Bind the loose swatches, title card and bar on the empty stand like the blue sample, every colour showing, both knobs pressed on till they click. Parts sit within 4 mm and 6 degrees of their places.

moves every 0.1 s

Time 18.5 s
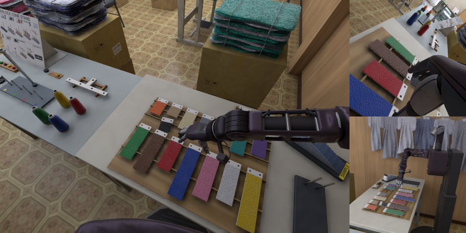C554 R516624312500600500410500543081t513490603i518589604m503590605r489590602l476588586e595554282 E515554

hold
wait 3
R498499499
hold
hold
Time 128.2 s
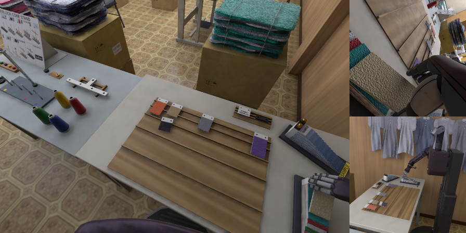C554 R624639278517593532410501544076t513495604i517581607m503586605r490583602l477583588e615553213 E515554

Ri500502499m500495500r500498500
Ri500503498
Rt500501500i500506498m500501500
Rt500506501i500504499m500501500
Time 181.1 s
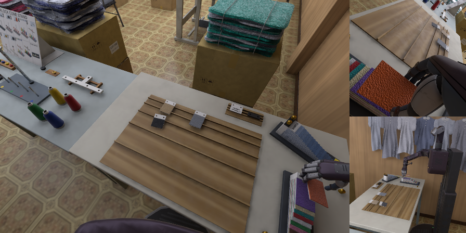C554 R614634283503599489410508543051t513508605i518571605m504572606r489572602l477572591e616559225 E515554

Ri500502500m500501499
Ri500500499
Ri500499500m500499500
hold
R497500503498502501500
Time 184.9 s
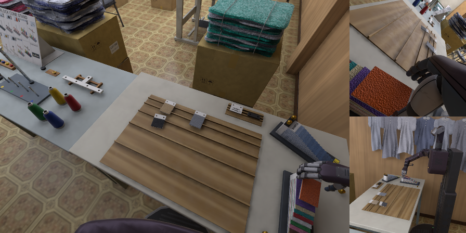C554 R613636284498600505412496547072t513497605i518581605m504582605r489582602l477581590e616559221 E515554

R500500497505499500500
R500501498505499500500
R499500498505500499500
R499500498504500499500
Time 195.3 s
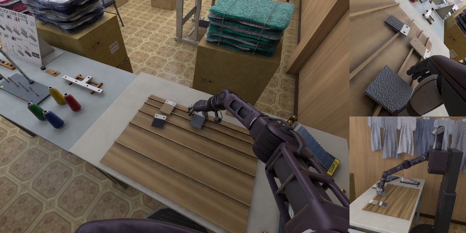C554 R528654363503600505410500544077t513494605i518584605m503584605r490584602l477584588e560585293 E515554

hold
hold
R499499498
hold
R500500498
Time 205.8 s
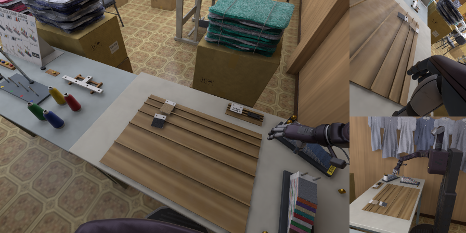C554 R596628315504600506421499562078t513494604i517585605m503584605r489585602l476584588e615563238 E515554

B500500507
B500500520
B500500535
B501500548
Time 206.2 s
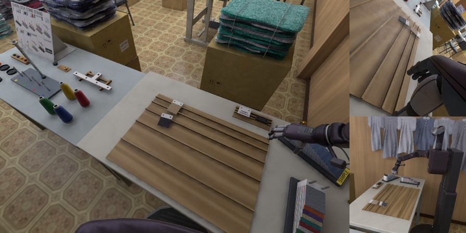C554 R596628315504600506421499562078t513494604i517585605m503584605r489585602l476584588e615563236 E515554

B501499558
B501499566
B501500571
B501500574
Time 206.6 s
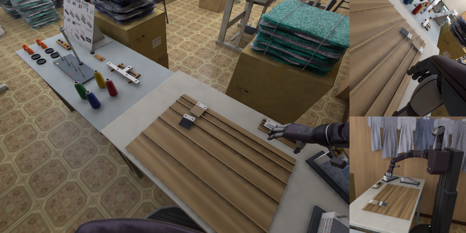C554 R596628315504600506421499562078t513494604i517585605m503584605r489585602l476584588e615563234 E515554

B501500572
B501499568
B501499559
B500500549
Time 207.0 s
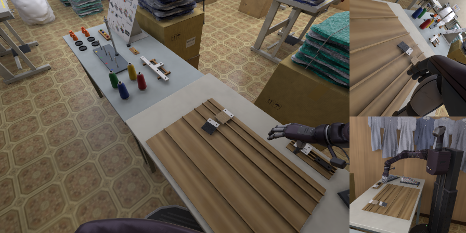C554 R596628315504600506421499562078t513494604i517585605m503584605r489585602l476584588e615563235 E515554

B500500536
B500500523
hold
hold
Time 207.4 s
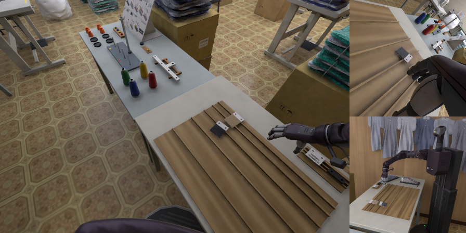C554 R596628315504600506421499562078t513494604i517585605m503584605r489585602l476584588e615563238 E515554

R499499500 B500500500
R496495505500501500500
R492492512500502500500
R484495526500505500500
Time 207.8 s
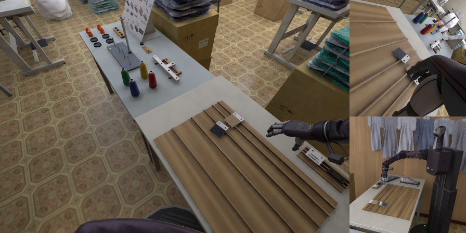C554 R594626318504600506422499563078t513494604i517585605m503584605r489585602l476584588e615563239 E515554

R478502538500508500500
R474508547500510500500
R472512549500510500500
R472516548500510500500
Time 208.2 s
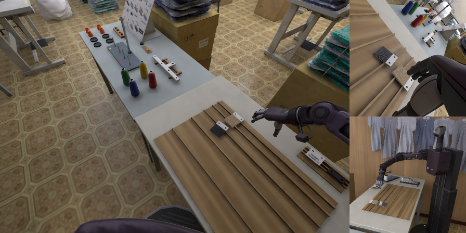C554 R585630336504600504431500573078t513494604i517585605m503584605r489585602l476584588e610567253 E515554

R473520548500510499500
R474524546500509499500e471514544
R475528543501509500500e467517543
R478535538501508500500e463520537
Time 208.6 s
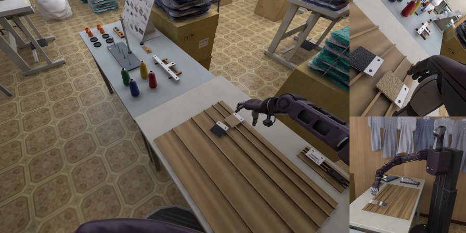C554 R575640354504600503441500581078t513494604i517585605m503584605r489585602l476584588e599573271 E515554

R482539531501507499500
R488536520
R493529510500502499500
R497518503
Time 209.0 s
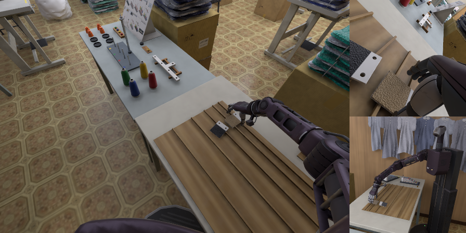C554 R571653361505600503445500583078t513494604i517585605m503584605r489585602l476584588e585582281 E515554

hold
hold
hold
R500505500501500500500t500506500i500494500m500494500r500494500l500495502
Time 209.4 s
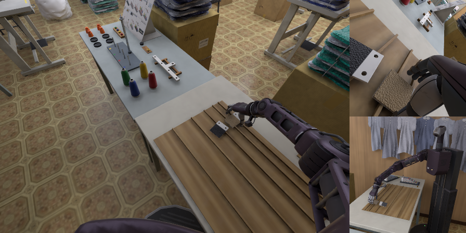C554 R571654361505600503445500584077t513494604i517584605m503584605r489585602l476584588e583583281 E515554

R500509500t500512500i500488500m500488500r500488500l501490504
R499509499t500512500i500488500m500488500r500488500
Rt500502500i501500500m500499500r500494500l500496502
Rt500507500i500497500m500498500r500494500l500495500
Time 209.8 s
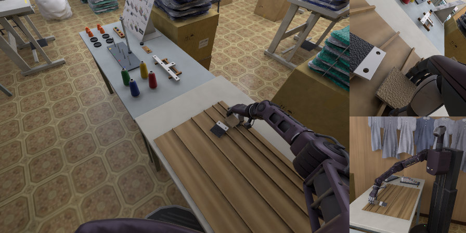C554 R571657362505600504445499584059t513504605i518575606m503575605r489574602l477575592e581585282 E515554

Rt500511500i500495500m500497500r500495500l500496500
Rt500513500i500493500m500495500r500497500l500499500
Rt500512499i500493500l499499499
Rm500496500l499501498
hold
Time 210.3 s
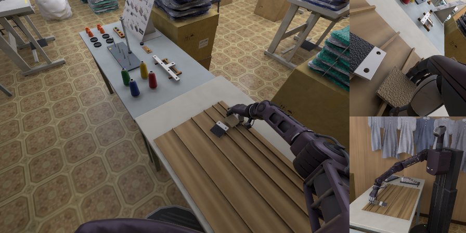C554 R571657362505600504445499583054t513507605i518573605m503573605r489573602l478568593e581585282 E515554

hold
hold
R500490499
R501479497
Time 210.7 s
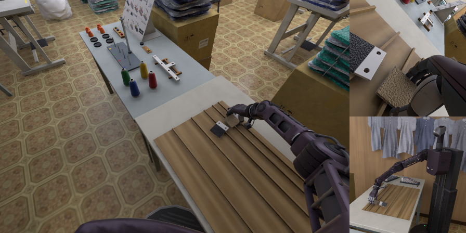C554 R571656361505600504445500583054t513507605i518573605m503573605r489573602l477570591e582585281 E515554

R504465492500499500500
R507459484
R511457475500498500500e539471475
R514460467500496500500e538472469
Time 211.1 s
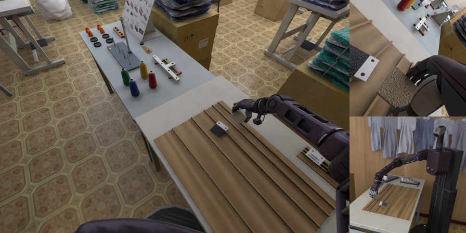C554 R574642356505600504444499583054t513507605i518573605m503573606r489573602l477570591e595575275 E515554

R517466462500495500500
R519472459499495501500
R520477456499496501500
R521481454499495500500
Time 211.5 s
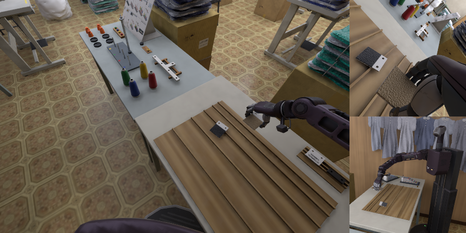C554 R582630341505600505439499579054t513507605i518573605m503573606r489573602l477570591e608567259 E515554

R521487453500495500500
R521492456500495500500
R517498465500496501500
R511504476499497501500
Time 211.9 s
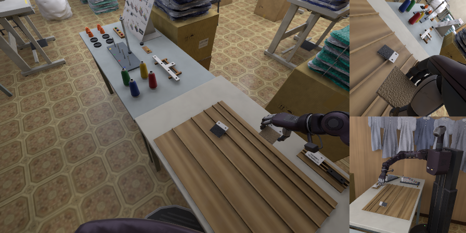C554 R590627324505600505434499575054t513507605i518573605m503573606r489572602l477570591e614564244 E515554

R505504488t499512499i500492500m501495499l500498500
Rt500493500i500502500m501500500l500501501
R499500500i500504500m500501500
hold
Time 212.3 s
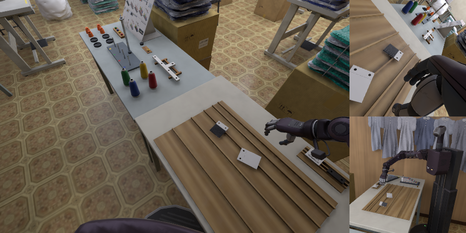C554 R591628321504600505433499574046t513512604i518569605m504570605r489571602l477571592e614564241 E515554

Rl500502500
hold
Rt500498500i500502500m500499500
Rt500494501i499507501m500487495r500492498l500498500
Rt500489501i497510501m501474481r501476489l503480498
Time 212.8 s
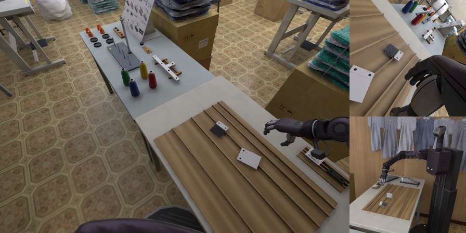C554 R591628321504600505433499574052t513506604i517573606m503567604r489569602l477572592e614564241 E515554

Rt500489500i496514498m502471467r502465469l505463484
Rt500488498i496509498m502480467r502472460l505465466
Rt500491498i498507498l502480463
Ri499504499l501496477
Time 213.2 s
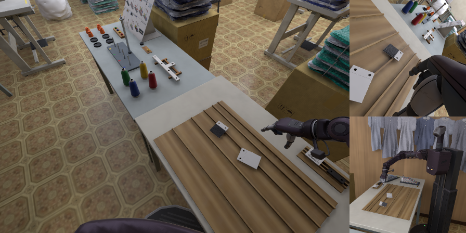C554 R591628321504600505433499574058t513492604i513587604m505537568r491534563l482532561e614564241 E515554

Rm500499495l500501489
Rt500503501i500498501r500501496
R498496499500502501500t500510501i500490501
R498492498501505502500t500509501m500500499
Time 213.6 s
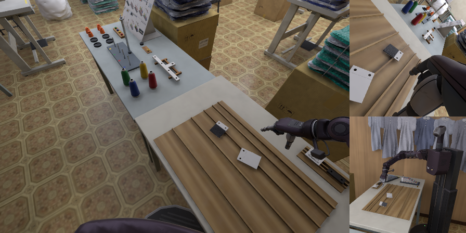C554 R591628321503600504434499575055t513493604i513585605m505536563r491534557l482533551e614563241 E515554

R497492496501509504500t500506500i500494500r500500499
R496496494501514507500t500508501i500493501m500500499r500500499l501500499
R496500493501517508500t500501500i500500501l501500500
R496503493502518509500i500501500
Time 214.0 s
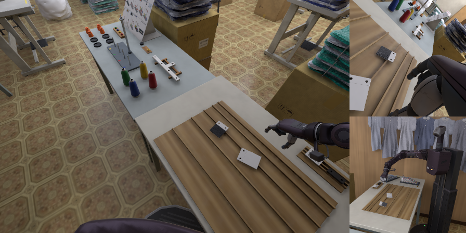C554 R590626319496600506448493585042t513502605i513576606m505536562r491534556l482533550e615562237 E515554

R495504493502518509500
R495505493502518509500
R495506493501518509500
R495507493501518509500
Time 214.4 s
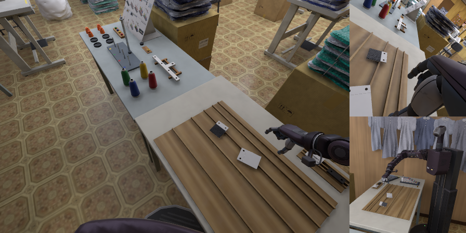C554 R588628317486598511472486595045t513500604i513579605m505536562r491534555l482533550e616562231 E515554

R495508492501519509500
R494509492502519509500
R495510493502518509500
R495511493502518509500
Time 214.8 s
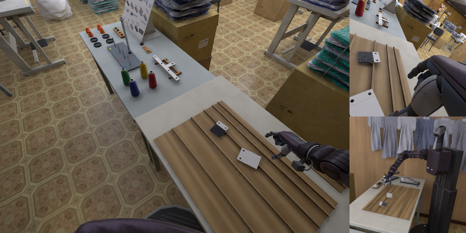C554 R587632314478596517498482598046t513500604i513579605m505536562r491534555l482533550e615564227 E515554

R495513493502519509500
R495514493502519509500
R495515493502519509500
R495518493502519509500
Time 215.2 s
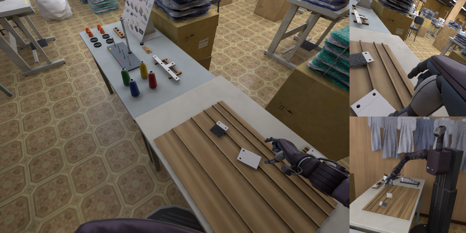C554 R585637312471592526525481595046t513500604i513579605m505536562r491534555l482533550e613571222 E515554

R495523493501519509500
R495530493501518509500
R496532495501514507500
R497531496501510504500
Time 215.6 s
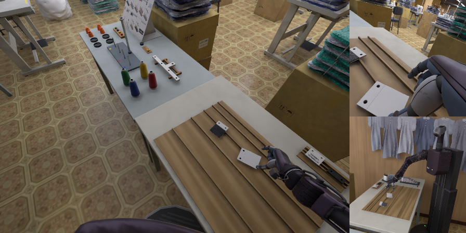C554 R583648309467588534549485586046t513500604i513579605m505536562r491534555l482533550e608583218 E515554

R498521498e491517498
hold
R499502501
R499500500500500500500
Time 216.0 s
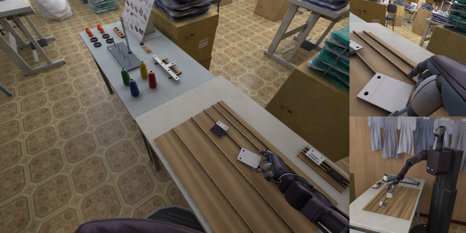C554 R583653309468588536552485584046t513500604i513579605m505536562r491534555l482533550e606587218 E515554

R499500500
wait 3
R499499501
R499499502
hold
hold
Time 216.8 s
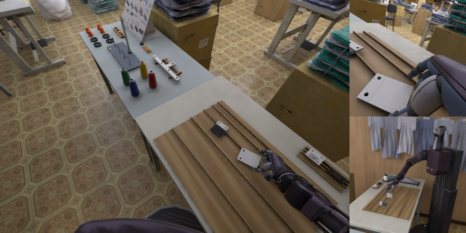C554 R583653309468587536552485584046t513500604i513579605m505536562r491534555l482533550e606587218 E515554

hold
R500505500501501499500
R501510500501501498500
R501511501
R501507501
